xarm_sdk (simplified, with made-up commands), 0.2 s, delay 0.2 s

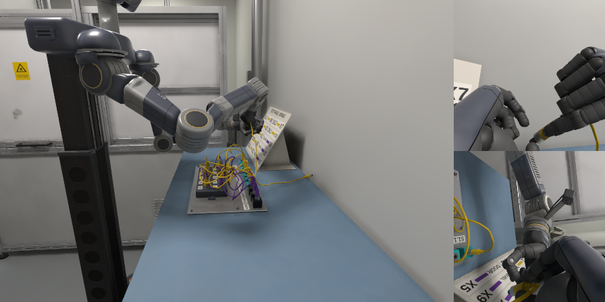R 544 82 229, 45 46 -76, -57 81 15, 1, tips 17 36 124, 18 59 125, 6 45 63, -10 42 56, -22 42 51. L 559 101 202, 23 -89 -39, -89 -3 -46, 12, tips 18 -28 106, 17 -66 108, 6 -44 74, -10 -40 65, -21 -39 59. Base. Camera 384 -953 405, 5 96 -26, 100 -5 -1
right.set_servo_cartesian([544.0, 81.9, 228.7, 168.9, 39.0, -151.7])
right.set_gripper_position(6)
right.move_thumb(17.5, 36.3, 123.8)
right.move_index(18.0, 59.0, 125.1)
right.move_middle(6.1, 44.9, 63.1)
right.move_ring(-10.0, 42.4, 56.0)
right.move_little(-21.8, 41.8, 51.1)
left.set_servo_cartesian([558.8, 100.7, 201.8, -130.7, -53.0, -131.1])
left.set_gripper_position(103)
left.move_thumb(17.7, -28.2, 106.2)
left.move_index(17.4, -66.0, 107.6)
left.move_middle(6.4, -43.6, 73.9)
left.move_ring(-10.1, -40.5, 65.4)
left.move_little(-21.3, -38.9, 59.3)
base.move(0.0, 0.0, 0.0)

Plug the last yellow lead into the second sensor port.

right.set_servo_cartesian([540.4, 91.1, 222.7, 170.1, 36.4, -155.3])
right.set_gripper_position(4)
right.move_thumb(19.0, 59.3, 113.8)
right.move_index(19.9, 36.5, 115.1)
right.move_middle(6.1, 45.0, 63.1)
right.move_ring(-10.0, 42.4, 55.8)
right.move_little(-21.2, 40.9, 51.8)
left.set_servo_cartesian([538.0, 164.6, 227.0, -144.1, -45.3, -122.9])
left.set_gripper_position(83)
left.move_thumb(17.5, -29.5, 106.7)
left.move_index(17.9, -64.6, 108.2)
left.move_middle(5.9, -43.5, 74.8)
left.move_ring(-10.1, -40.6, 66.4)
left.move_little(-21.0, -38.9, 59.5)
